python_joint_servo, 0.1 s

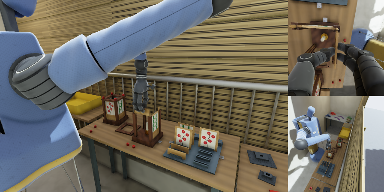R joints 120 33 -115 131 -68 16 -8, 555 -116 225, -5 0 -100, -97 -22 5, 0, tips 0 -12 176, 15 10 177, -15 10 178. Torso joints 662. Base. Camera -55 -762 595, 67 68 -31, 70 -71 -4
arm.servo_j([2.089, 0.579, -2.012, 2.281, -1.188, 0.285, -0.145])
arm.gripper.move(0.000)
arm.move_thumb(0.000, -0.012, 0.176)
arm.move_index(0.015, 0.010, 0.177)
arm.move_middle(-0.015, 0.010, 0.178)
torso.move(0.662)
base.move(0.000, 0.000, 0.000)

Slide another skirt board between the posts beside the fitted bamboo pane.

arm.servo_j([2.082, 0.578, -2.015, 2.281, -1.187, 0.277, -0.145])
arm.move_thumb(0.000, 0.001, 0.170)
arm.move_index(0.015, 0.001, 0.173)
arm.move_middle(-0.015, 0.000, 0.173)
